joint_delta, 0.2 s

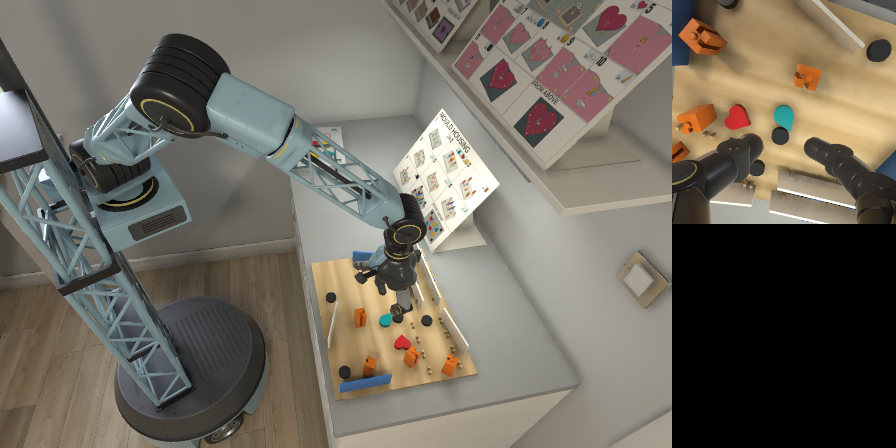R joints 75 48 31 92 -32 48 -110, 490 -586 125, 0 0 -100, 19 98 0, 40, tips 0 -33 176, 30 123 159, 0 30 178, -30 123 158. Torso joints 598. Camera 50 -967 966, 41 57 -71, 82 -57 1

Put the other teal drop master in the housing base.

R500500500500500500500525t500482505i500502498m500519504r500502498
